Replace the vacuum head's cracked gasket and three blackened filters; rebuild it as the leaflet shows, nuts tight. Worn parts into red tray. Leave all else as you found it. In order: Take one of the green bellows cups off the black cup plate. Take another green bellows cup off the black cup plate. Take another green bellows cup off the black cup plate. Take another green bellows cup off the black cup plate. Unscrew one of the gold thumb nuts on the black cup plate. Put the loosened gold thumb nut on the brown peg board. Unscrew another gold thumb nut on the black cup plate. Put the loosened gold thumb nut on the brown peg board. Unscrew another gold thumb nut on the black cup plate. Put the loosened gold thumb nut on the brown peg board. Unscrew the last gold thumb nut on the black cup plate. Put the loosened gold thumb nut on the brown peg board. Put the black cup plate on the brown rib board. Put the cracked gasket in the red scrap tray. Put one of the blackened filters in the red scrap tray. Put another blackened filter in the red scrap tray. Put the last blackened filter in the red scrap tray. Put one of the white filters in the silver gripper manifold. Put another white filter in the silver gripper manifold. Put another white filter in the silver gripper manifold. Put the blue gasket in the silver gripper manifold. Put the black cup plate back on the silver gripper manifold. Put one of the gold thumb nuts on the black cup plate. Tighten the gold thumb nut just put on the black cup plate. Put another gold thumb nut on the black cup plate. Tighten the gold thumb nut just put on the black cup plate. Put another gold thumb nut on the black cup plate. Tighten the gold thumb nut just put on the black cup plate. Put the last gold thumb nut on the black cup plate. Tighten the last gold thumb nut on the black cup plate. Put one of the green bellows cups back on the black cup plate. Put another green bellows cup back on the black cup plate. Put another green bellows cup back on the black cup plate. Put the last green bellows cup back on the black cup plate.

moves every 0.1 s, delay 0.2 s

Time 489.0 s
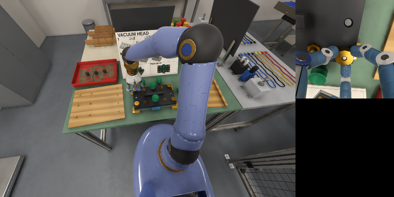C557 R481645360500600500412500548023t500481646i517509646m484512646e528539309 E491557

R501499501501558500500
R502499501500557500500
R502499501500558501500
R502499500500557500500
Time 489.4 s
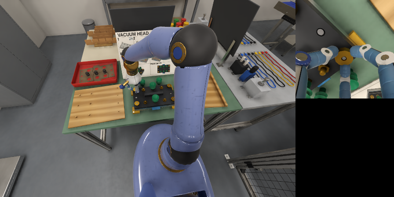C557 R481645360500600500481500598023t500480646i516508646m483510646e523538306 E491557

R502499500500558500500
R501499499500559500500
R501499499500558500500
R501499499500557500500
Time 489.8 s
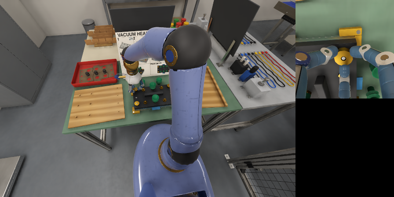C557 R481645360500600500563500578023t500479646i516508646m482509646e520538304 E491557

R500499499500558500500e496499497
R500499499500558500500t500514494i486492492m513489493
R500499499500558500500
R499499499500558500500
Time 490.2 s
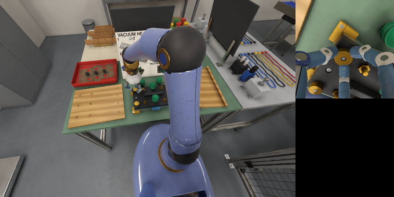C557 R481645360500600500600500502023t500480646i515509646m482509646e517538302 E491557

R499499499500554500500
R499499499500534500500
hold
R499499500500502500500
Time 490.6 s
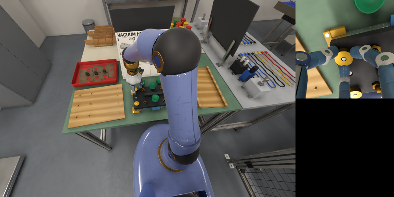C557 R481645360500600500571499429023t500480646i515509646m482510646e514538301 E491557

hold
hold
R499499500500498500500t500510495i490493494m510491494
R499499500500496500500t500503498i496497498m504497498
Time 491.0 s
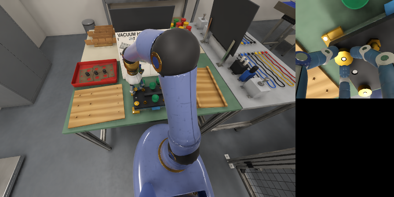C557 R481645360500600499567499426023t500480646i515509646m482510646e514538301 E491557

R499499500500491500500t500499500i501500500m499500500
R499499500501483500500t500499500i501500500m499501500
R499499500501466500500t500498500i501500500m498501500
R499500500500451500500t500497500i501500500m498501500
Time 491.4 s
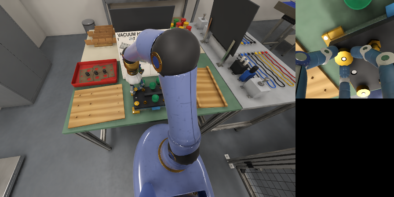C557 R481645360500600500574499432026t500479646i517511646m481511647e515538301 E491557

R500500500500444499500t500496500i503501499m497502500
R500500500500444499500
R501500499500444500500t500499500i503502500m499501500
R501500500499442500500t500499500i503501500
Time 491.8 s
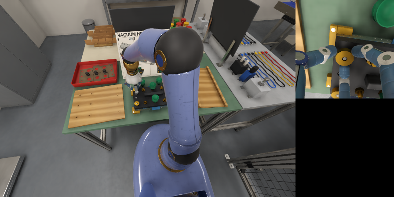C557 R481645360501600500600499497031t500476646i519511646m478512647e517538302 E491557

R500499500500443500500i502501501
R499500500500444500500e510501506
R500500500500444499500
R501500501500444499500
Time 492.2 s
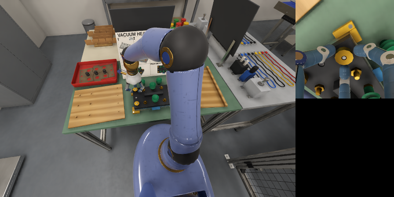C557 R481645360500600501567500575035t500474646i522513646m477513647e521538304 E491557

R500500500500443500500
R500500499499443500500
R500500500500444499500
R500500500500443500500
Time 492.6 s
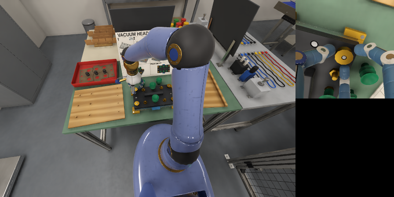C557 R481645360500600501488499599035t500474646i522513647m477513647e524538306 E491557

R501500500499443500500e512503508
R501500500500443499500
R500500500500443499500
R500500500500444499500
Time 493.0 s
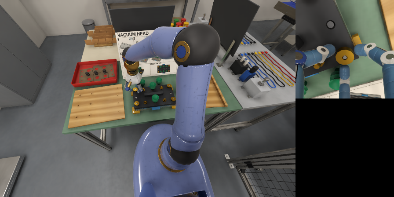C557 R481645360500600500417500556035t500474646i522513647m477513647e529539309 E491557

R500500500500444500500e514506511
R500500500499444500500
R500500500499443500500
R500500500500443500500
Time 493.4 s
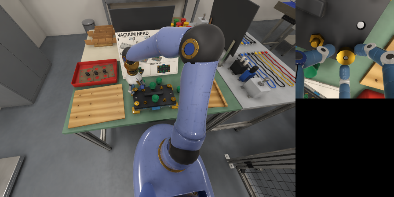C557 R481645360500600500403500474035t500474646i522513647m477513647e534542313 E491557

R500500500500444499500
R500500500500443499500
R500500500500443500500
R500500500500443500500e518514514
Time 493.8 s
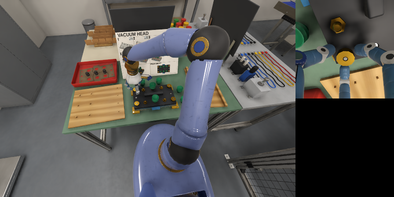C557 R481645360500600499456500410035t500474646i522513647m477513647e540546318 E491557

R500500500500444500500
R501500500500444500500
R501500500500444500500
R500500500500447500500
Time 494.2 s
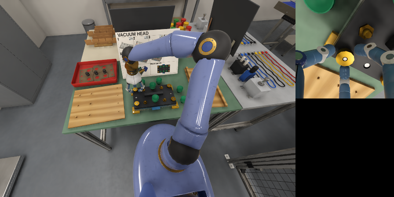C557 R481645360500600500539500408035t500474646i522513647m477513647e547551324 E491557

R500500500500467499500
hold
R499500500500498500500
hold
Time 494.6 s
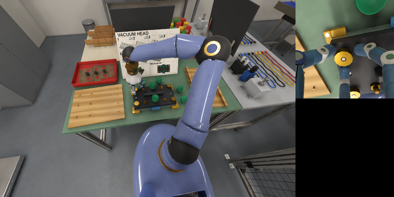C557 R481645360501600500585499448035t500474646i522513647m477513647e551556328 E491557

hold
Rt500502501i497498500m503499500
Rt500504501i495497500m505498500
Rt500505500m505497500
Rt500506500i495497500m505497500
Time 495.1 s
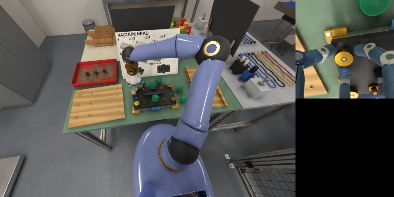C557 R481645360500600500586500448032t500476647i520512647m479512647e551556328 E491557

Rt500506500i495497500m500500499
Rt500501500i495497500m500500499
Rt500504498i496498498m506496498
Rt500507496i492495495m512493495
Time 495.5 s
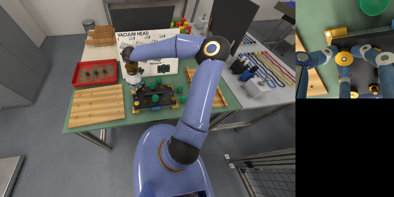C557 R481645360500600500586500448025t500479648i516509648m480512647e551556328 E491557

R500500499500504500500t500511495i489493493m515491493
R500500500500525500500
R500499500500546501500i488495494m513492494
R500499500500556501500i487495494m513490494
R500499500500558500500t500511495i485494492m514489492e486485487
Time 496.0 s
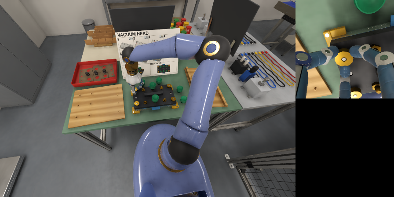C557 R481645360500600500570499428023t500481646i516508646m483511647e548553325 E491557

R500499500500558500500t500512494i483493491m516488491
R500499501501558500500t500513494i482493491m517487491
R500499501501558500500
R499499501500558500500m516487491
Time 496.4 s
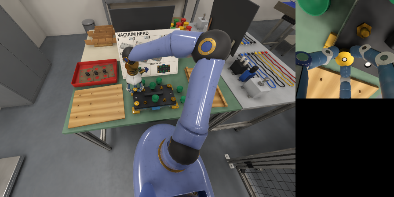C557 R481645360500600499490499400022t500481646i516508646m483512647e541546319 E491557

R499499501500558501500
R499499501501558501500
R500499501501559500500
R500499502500558500500
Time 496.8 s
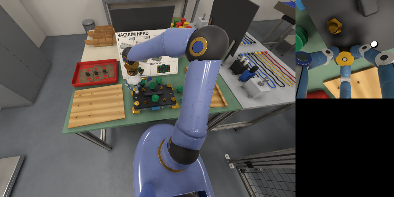C557 R481645360499600500417499444022t500481646i517508647m483512647e535542313 E491557

R500499502500558500500i481494490m515486490
R500499502500558500500
R500499502500558500500
R501499502501558500500e493498494
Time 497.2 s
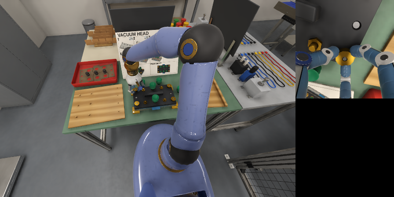C557 R481645360500600500404500527022t500481646i517508647m483511647e529540310 E491557

R501499502501557500500
R502499502500558501500
R502499501500558501500
R502499501500558500500i481495490m515488491
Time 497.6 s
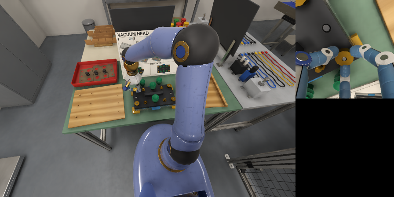C557 R481645360500600500459500591022t500481647i516508646m483510647e525539307 E491557

R502499501500559500500
R502499500500559500500
R502499500500558500500
R502499500500558500500
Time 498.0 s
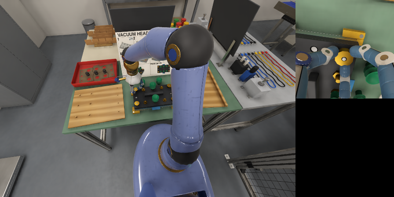C557 R481645360500600500544500590022t500480647i516508646m483510647e521538304 E491557

R501499500500557500500
R501499499500558500500
R501499499500558500500
R501499499500558500500
